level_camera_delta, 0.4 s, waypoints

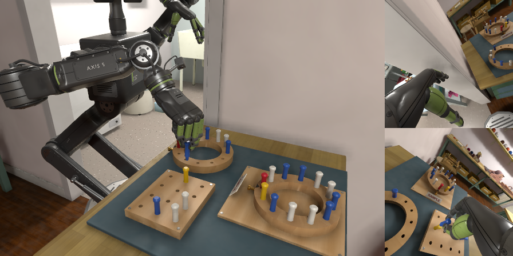R -11 310 563, 0 100 -1, 81 0 -58, 0, tips 15 36 124, 16 58 125, 7 44 66, -10 42 57, -22 41 52. L -28 132 1052, 0 100 0, -96 0 26, 96, tips 15 12 123, 21 -106 124, 4 -106 125, -13 -107 122, -28 -104 102. Camera 441, 0 43 90, 100 0 0

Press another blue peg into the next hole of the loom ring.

R574504570499493498499t501507498i501492497m500500498r499501499l500500499 L500500500500500500500
